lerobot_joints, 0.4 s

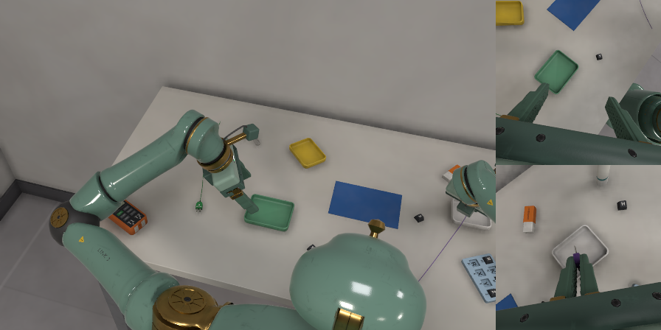R joints 109 24 -93 74 -145 92 44, 735 -173 68, 51 -16 -85, -30 -95 0, 7. L joints 84 74 -39 122 -110 107 -42, 478 288 174, 26 -39 -88, -83 -56 0, 85. Torso joints 168. Base. Camera -179 -11 1041, 61 28 -74, 41 -91 0
{"right_j1.pos": 109.2, "right_j2.pos": 24.0, "right_j3.pos": -92.9, "right_j4.pos": 74.2, "right_j5.pos": -145.4, "right_j6.pos": 92.0, "right_j7.pos": 44.2, "right_grip.pos": 6, "left_j1.pos": 83.6, "left_j2.pos": 74.5, "left_j3.pos": -39.4, "left_j4.pos": 122.1, "left_j5.pos": -110.1, "left_j6.pos": 107.5, "left_j7.pos": -42.2, "left_grip.pos": 78, "t1.pos": 167.6, "forward.pos": 0.0, "left.pos": 0.0, "turn_left.pos": 0.0}

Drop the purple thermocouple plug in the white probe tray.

{"right_j1.pos": 106.4, "right_j2.pos": 22.3, "right_j3.pos": -92.5, "right_j4.pos": 68.9, "right_j5.pos": -145.4, "right_j6.pos": 88.2, "right_j7.pos": 43.2, "right_grip.pos": 0, "left_j1.pos": 83.6, "left_j2.pos": 74.5, "left_j3.pos": -39.4, "left_j4.pos": 122.1, "left_j5.pos": -110.1, "left_j6.pos": 107.5, "left_j7.pos": -42.2, "left_grip.pos": 78, "t1.pos": 167.6, "forward.pos": -0.1, "left.pos": 0.0, "turn_left.pos": 0.0}
